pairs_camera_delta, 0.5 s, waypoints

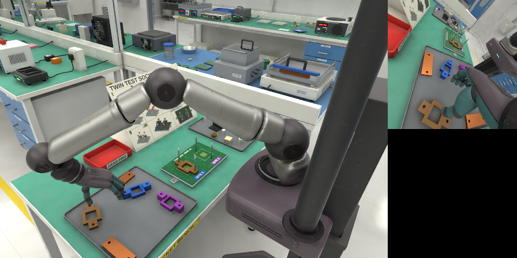R -281 211 812, -1 85 53, 87 -25 41, 68, tips 15 5 124, 21 88 126, 4 88 125, -13 89 122, -28 91 109. Base. Camera 680, 1 -85 -53

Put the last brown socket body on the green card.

position x=-40 y=+28 z=-18 rotation rx=-0.2 ry=+2.5 rz=+2.0 grip=-1 thumb thumb_x=+0 thumb_y=-1 thumb_z=+0 index index_x=+0 index_y=+0 index_z=+0 middle middle_x=+0 middle_y=+0 middle_z=+0 ring ring_x=+0 ring_y=+1 ring_z=+0 little little_x=+0 little_y=-1 little_z=+0 | base forward=+0 left=+0 turn_left=+0.0
